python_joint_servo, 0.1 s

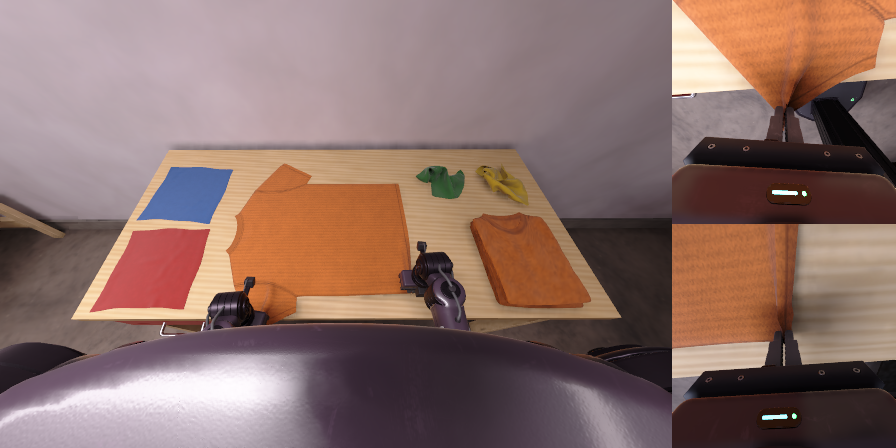R joints -24 1 4 110 -6 -85 3, 326 -247 833, 0 -3 -100, 0 -100 3, 3. L joints -43 0 1 121 5 -82 -15, 211 244 832, -8 3 -100, -17 -99 -1, 4. Torso joints 870. Base. Head 0 58. Camera 121 0 1567, 53 0 -85, 0 -100 0
right.servo_j([-0.417, 0.009, 0.062, 1.913, -0.108, -1.490, 0.051])
right.gripper.move(0.003)
left.servo_j([-0.752, 0.008, 0.016, 2.104, 0.087, -1.430, -0.261])
left.gripper.move(0.004)
torso.move(0.870)
base.move(0.000, 0.000, 0.000)
head.move(0.000, 1.014)

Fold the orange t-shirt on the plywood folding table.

right.servo_j([-0.484, 0.032, 0.042, 1.961, -0.097, -1.474, 0.072])
right.gripper.move(0.000)
left.servo_j([-0.803, 0.045, -0.011, 2.127, 0.104, -1.431, -0.232])
left.gripper.move(0.005)
